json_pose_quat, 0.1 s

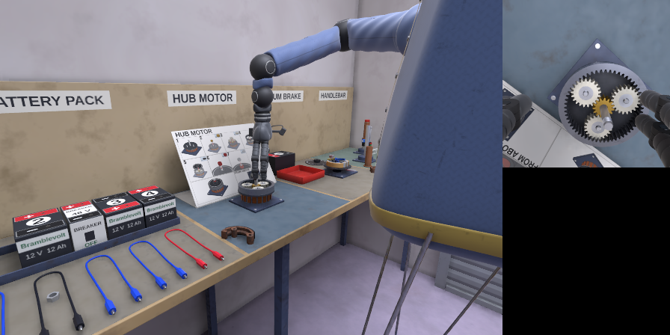R 627 -261 123, 1 0 -100, -42 91 0, 123, tips 0 -74 177, 15 71 179, -15 70 179. Base. Camera 89 565 386, 56 -79 -25, -82 -58 -2
{"arm": {"position": [0.627, -0.261, 0.123], "rotation": [0.004, -0.213, 0.977, -0.001], "gripper": 0.123, "thumb": [0.000, -0.074, 0.177], "index": [0.015, 0.071, 0.179], "middle": [-0.015, 0.070, 0.179]}, "base": [0.000, 0.000, 0.000]}

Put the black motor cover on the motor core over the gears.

{"arm": {"position": [0.620, -0.314, 0.137], "rotation": [0.002, -0.213, 0.977, -0.001], "gripper": 0.112, "thumb": [0.000, -0.067, 0.176], "index": [0.015, 0.062, 0.178], "middle": [-0.015, 0.061, 0.178]}, "base": [0.000, 0.000, 0.001]}
